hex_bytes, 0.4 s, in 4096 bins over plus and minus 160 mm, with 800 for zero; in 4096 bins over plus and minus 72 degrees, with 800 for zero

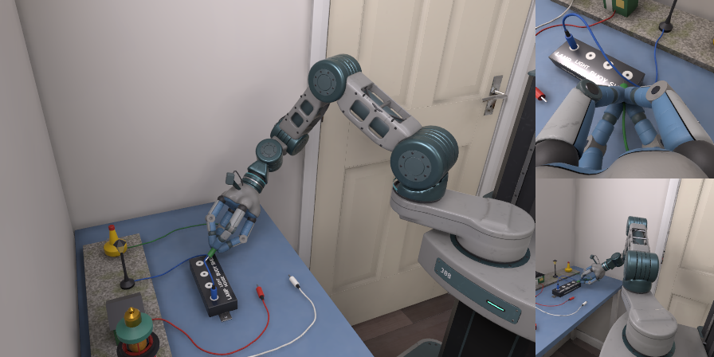R -115 644 839, -48 59 -65, -34 56 76, 2, tips 0 -9 156, 7 0 156, 0 12 158, -14 0 158. Camera 699, 1 48 87, 100 -1 0

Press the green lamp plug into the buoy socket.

83A6E973377E78152BFFF8008008007E68007F28007E77F381B8007F9
